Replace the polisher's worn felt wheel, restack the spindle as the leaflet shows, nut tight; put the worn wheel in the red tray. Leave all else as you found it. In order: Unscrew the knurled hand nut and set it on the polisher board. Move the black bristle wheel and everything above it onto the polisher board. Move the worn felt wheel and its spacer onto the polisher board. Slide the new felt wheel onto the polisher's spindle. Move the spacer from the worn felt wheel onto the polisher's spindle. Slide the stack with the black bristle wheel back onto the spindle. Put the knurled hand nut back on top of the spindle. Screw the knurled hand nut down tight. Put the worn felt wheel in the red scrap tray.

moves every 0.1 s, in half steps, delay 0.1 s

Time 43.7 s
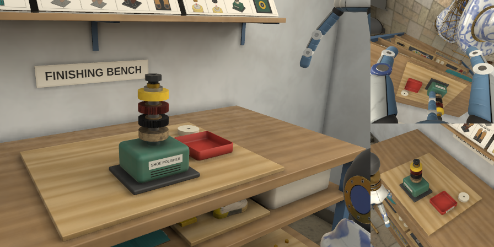C517 R575518405500600500413500450142t500418647i571541647m429541647e565458324

hold
B504500500
B513501500
B524502500
B531502500
B530502500
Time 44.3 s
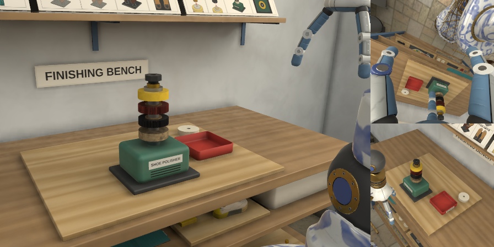C517 R571518411500600501413500450142t500418647i571541647m429541647e562458328

B523502500
B512501500
hold
hold
hold
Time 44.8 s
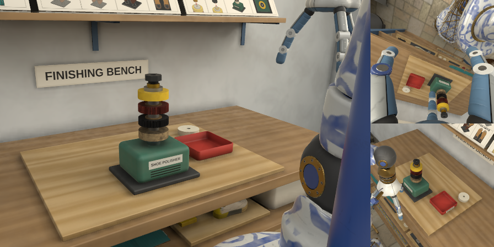C517 R567518417500600500413500450142t500418647i571541647m429541647e557458336

hold
hold
R491498504500508500500t500502500i498499500m502499500
R479498508500518500500t500508500i493496500m507496500
R459498514500538500500t500512500i490494500m510494500
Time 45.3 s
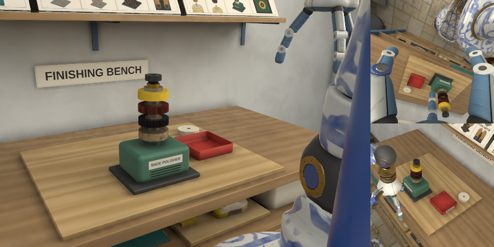C517 R566518418500600500411500454142t500420647i569540647m431540647e557458336

R442496521500558500500t500511500i491495500m509495500
R431496526500576500500t500508500i491495500m509495500
R426496527498590501500t500506500i491495500m509495500
R430494525501598502500t500505500i491495500m509495500
R434496524501598502500t500505500i491495500m509495500
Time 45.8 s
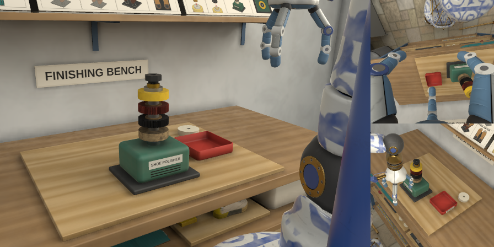C517 R551517423501600500400501507114t500434647i556532647m444532647e554457341

R437496522501598502500t500507500i491495500m509495500
R440496522500598500500t500508500i491494500m509494500
R442496521500598500500t500508500i490494500m510494500
R443498520501598502500t500508500i490494500m510494500
R444498522501598502500t500508500i490494500m510494500
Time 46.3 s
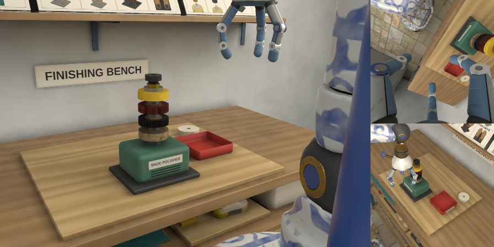C517 R533516429501600500451501587082t500446647i541523647m460523647e550457349

R446498521501598502500t500508500i495497500m505497500
R446498521501598502500t500510500i495497500m505497500
R445498519500598500500t500512499
R445498519500600500500t500506498i489494497m511494497
R443500520501600502500t500502500i499500500m501500500
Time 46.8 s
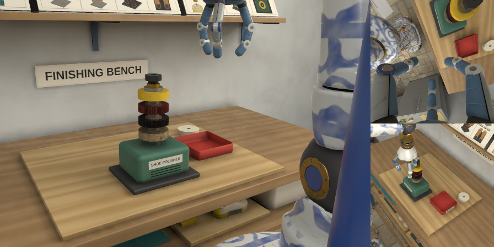C517 R518516435501600499537500593058t500461647i532518647m468518647e546458357

R443500520503598500500t500502500i497499499m503499499
R442500521502598499500i504502501m496502501
R438502524500598500500t500502500
R437504525501598502500
R432508525503598500500
